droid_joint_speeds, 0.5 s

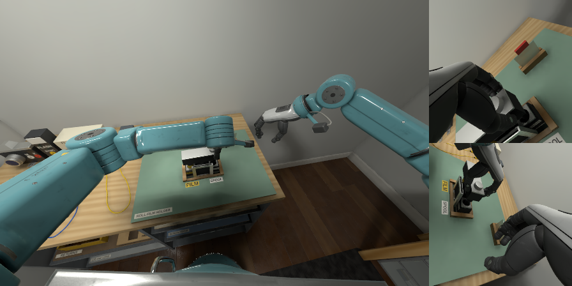R joints 70 50 -58 103 85 -69 -13, 499 -176 195, 0 0 -100, 50 87 0, 34, tips 15 22 124, 21 72 126, 4 71 125. L joints 75 11 -82 102 33 -104 92, 480 12 133, 0 4 -100, -98 -22 0, 36, tips 15 -22 124, 21 -72 125, 4 -73 125. Torso joints 342. Base. Head 2 48. Camera 135 2 557, 67 2 -74, 3 -100 0

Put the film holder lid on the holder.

[0.00, 0.00, 0.00, 0.00, 0.00, 0.00, 0.00, 0.64, 0.000, 0.000, 0.000, 0.000, 0.000, 0.000, 0.000, 0.000, 0.000, -0.10, 0.01, -0.07, -0.06, -0.08, 0.14, -0.03, 0.78, 0.000, 0.000, 0.000, 0.000, 0.000, 0.000, 0.000, 0.000, 0.000, 0.000, 0.000, 0.000, 0.000, 0.00, 0.00]
